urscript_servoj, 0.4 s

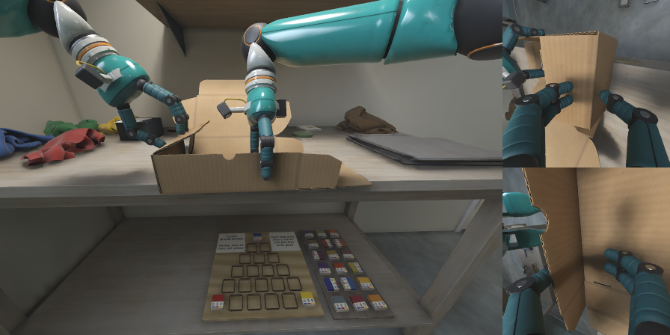R joints 100 33 -66 71 100 -104 60, 480 -37 832, -41 -1 -91, 91 2 -41, 53, tips 0 -36 145, 12 34 146, -12 34 146. L joints 77 66 -42 97 105 -74 -46, 535 147 890, 2 -58 -82, -2 82 -58, 38, tips 0 28 146, 12 -27 146, -12 -27 146. Torso joints 401. Base. Camera 189 -4 963, 92 -3 -39, -4 -100 0
servoj([1.7441, 0.5707, -1.1564, 1.2471, 1.7416, -1.8071, 1.0472]) # right
rq_move(148) # right
set_thumb([0.000, -0.036, 0.145]) # right
set_index([0.012, 0.034, 0.146]) # right
set_middle([-0.012, 0.034, 0.146]) # right
servoj([1.3490, 1.1564, -0.7401, 1.6888, 1.8325, -1.2884, -0.7996]) # left
rq_move(178) # left
set_thumb([0.000, 0.028, 0.146]) # left
set_index([0.012, -0.027, 0.146]) # left
set_middle([-0.012, -0.027, 0.146]) # left
set_torso([0.401])
set_base([0.000, 0.000, 0.0000])

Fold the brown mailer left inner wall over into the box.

servoj([1.8204, 0.6658, -1.1258, 1.3015, 1.8564, -1.8874, 1.0711]) # right
rq_move(67) # right
set_thumb([0.000, -0.052, 0.145]) # right
set_index([0.012, 0.053, 0.146]) # right
set_middle([-0.012, 0.055, 0.147]) # right
servoj([1.3438, 1.1500, -0.7463, 1.6850, 1.8288, -1.2863, -0.8028]) # left
rq_move(176) # left
set_thumb([0.000, 0.029, 0.146]) # left
set_index([0.012, -0.029, 0.147]) # left
set_torso([0.402])
